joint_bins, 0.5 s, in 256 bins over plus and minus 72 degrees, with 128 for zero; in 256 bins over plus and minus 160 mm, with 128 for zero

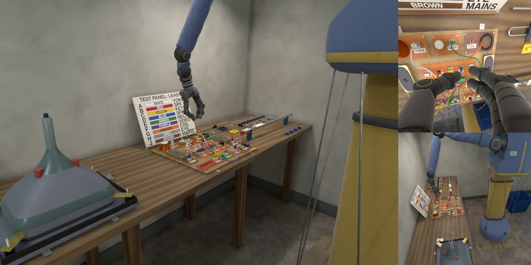R joints 5 105 -80 92 -28 19 -96, 97 -917 901, -22 12 -97, -98 -4 21, 14, tips 0 -19 176, 15 18 178, -15 17 178. Torso joints 922. Base. Camera 953 210 1232, -59 -75 -29, -79 61 0

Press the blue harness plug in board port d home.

140 130 107 127 151 141 157 23 128 128 128 128 128 128 128 128 128 128 128 128 128
